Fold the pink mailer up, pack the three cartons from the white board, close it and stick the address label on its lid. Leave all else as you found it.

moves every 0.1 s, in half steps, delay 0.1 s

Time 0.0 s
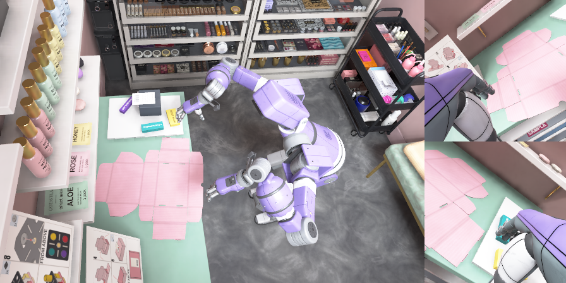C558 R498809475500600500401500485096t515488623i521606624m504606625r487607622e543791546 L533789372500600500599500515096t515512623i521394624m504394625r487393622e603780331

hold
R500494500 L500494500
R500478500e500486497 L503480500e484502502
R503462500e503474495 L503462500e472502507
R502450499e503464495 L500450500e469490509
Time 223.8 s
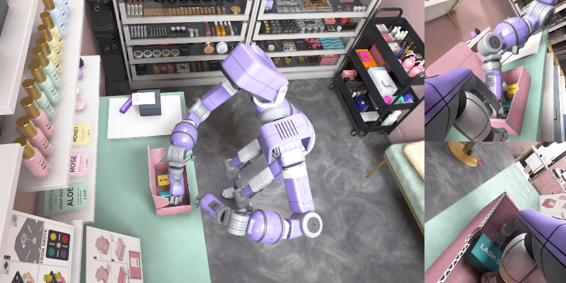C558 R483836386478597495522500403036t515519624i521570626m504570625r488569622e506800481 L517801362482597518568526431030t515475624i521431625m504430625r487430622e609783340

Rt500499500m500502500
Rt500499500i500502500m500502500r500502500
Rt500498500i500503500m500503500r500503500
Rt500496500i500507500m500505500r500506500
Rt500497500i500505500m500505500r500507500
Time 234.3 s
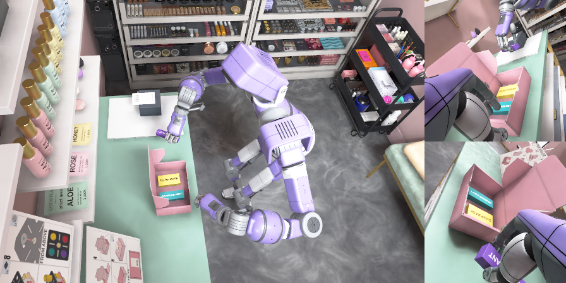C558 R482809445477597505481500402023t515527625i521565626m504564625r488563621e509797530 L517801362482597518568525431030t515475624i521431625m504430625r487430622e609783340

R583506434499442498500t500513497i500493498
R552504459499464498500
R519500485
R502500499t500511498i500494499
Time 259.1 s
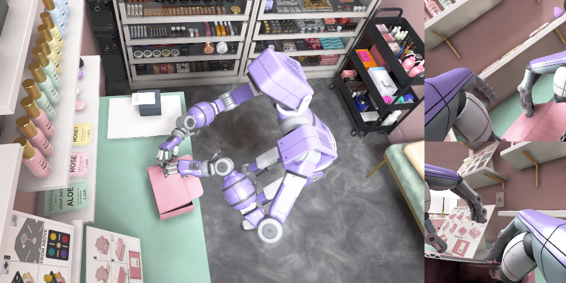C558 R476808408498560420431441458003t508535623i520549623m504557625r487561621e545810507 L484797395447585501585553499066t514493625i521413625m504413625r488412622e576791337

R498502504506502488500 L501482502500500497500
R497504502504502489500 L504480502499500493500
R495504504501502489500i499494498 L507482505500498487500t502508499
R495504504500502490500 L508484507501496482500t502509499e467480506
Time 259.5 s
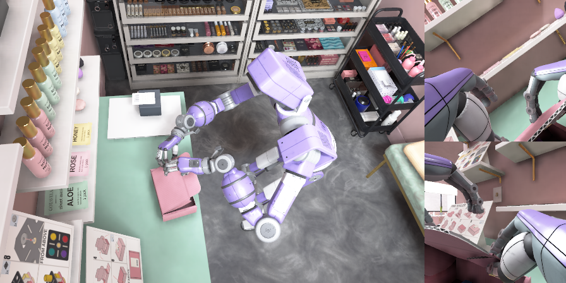C558 R476808409502560420427446458003t513536624i521551623m504556624r488557620e545809507 L485792396450586501586550499062t513490625i521413625m504413625r488412622e574789337

R495506504501504492500 L509484508500496477500
R497506505501504492500 L508484507500496477500t503508499
R497508505500504490500 L506486508500496477500t502508499
R497510505501502489500 L506486508500494477500t502506500
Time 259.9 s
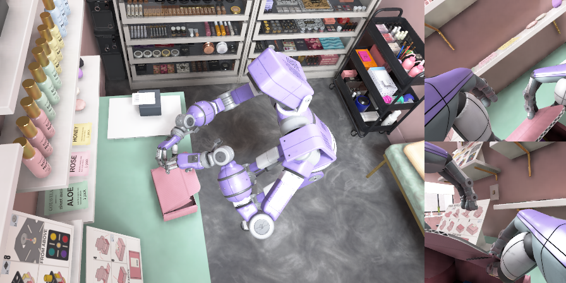C558 R475808409503559419423450460003t513535624i520551624m504556625r488558620e545809507 L487789397464593500593536502067t515495624i521413625m504413625r488412622e566785340

R495510504503502490500 L506488508501496482500
L502494503
R497512502 Lt501501500
hold
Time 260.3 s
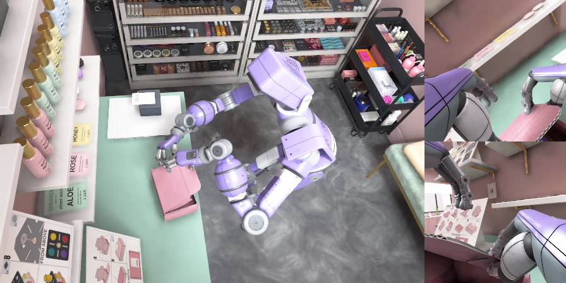C558 R475808410505558419421452461003t513535624i520551624m504557625r488559621e545809507 L489787398474597499596526504070t516498624i521413625m504413625r488412622e560782343

Lt500499500
L496502511499494498500
L492502529500486497500t499498500
L494504538500486497500
L501512530500490500500t500499500
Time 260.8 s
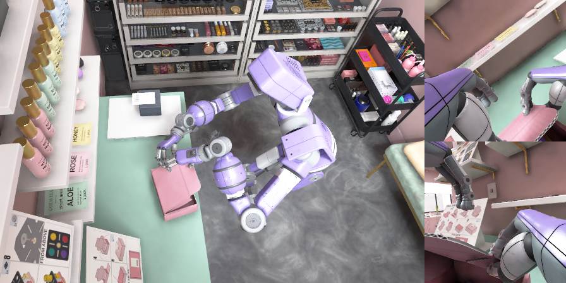C558 R475808410505558419421452461003t513535624i520551624m504557625r488559621e545809507 L488787401475597498596525509068t515496624i521413625m504413625r488412622e556783346

L508518519500496503500
L511520517499500506500
L510524513499500508500
Rt513529487i500496498r500495498 L506530508499500508500
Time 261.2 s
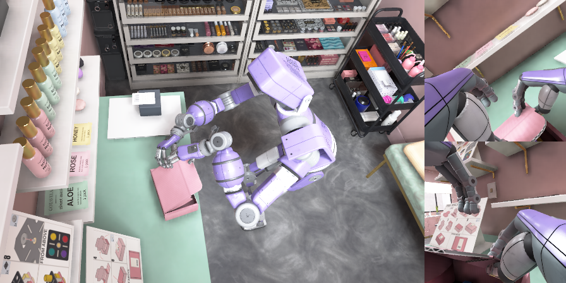C558 R475808410505559419421452461004t513535624i520550624m504557625r488559621e545809507 L490790406474596496596527513064t513492624i521413625m504413625r488412622e554785350

L505532503497500510500t503503500
L503532500497500512500t504503500e524514488
L499534498498500514500e527514486
L495532497498500514500
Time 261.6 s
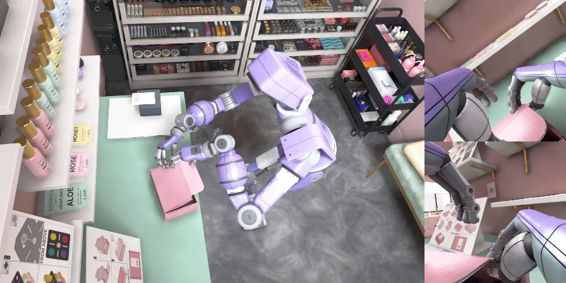C558 R475809410504559419421452461004t512535624i520550623m504557625r487561621e545810507 L491795407467594495593534513066t514494624i521413625m504413625r488412622e558789349

L495526497499500511500t504500501
L496516498
Lt504498501
hold
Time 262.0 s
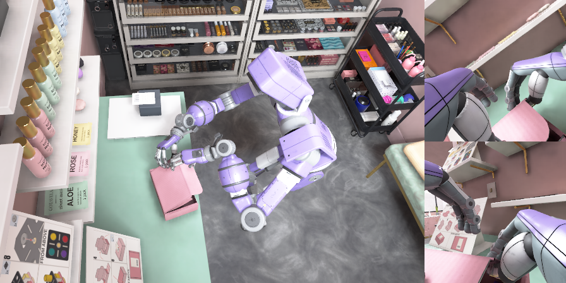C558 R475809410504559419421452461004t512535624i520550623m504557625r487561621e545809507 L490799407460592494591540512068t514496624i521413625m504413625r488412622e562791348

Rt515530487i500497499m501488495r500495498
Lt503498500
L496508501500498503500t502497500
L494518505499494508500
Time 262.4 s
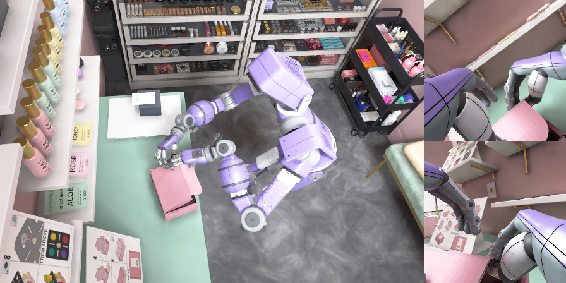C558 R475809410504559419421452461004t513535624i520551624m504558625r487561621e545809507 L490800407460592494591540512068t516495625i521413625m504413625r488412622e562791348

L488522504498494514500
Ri500496498m500487493 L484522500498496514500t502497500
L481518492497498512500
L478514489499500511500
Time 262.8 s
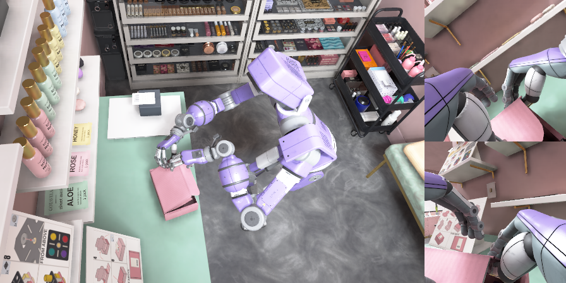C558 R475809410504559419421452461004t513535624i521551624m504558625r487561621e545809507 L488803407454588492587547515067t515495624i521413625m504413625r488412622e563794349

L477510487499500511500
L476506489497500510500t502496500
L480504491498500507500
Lt501494501
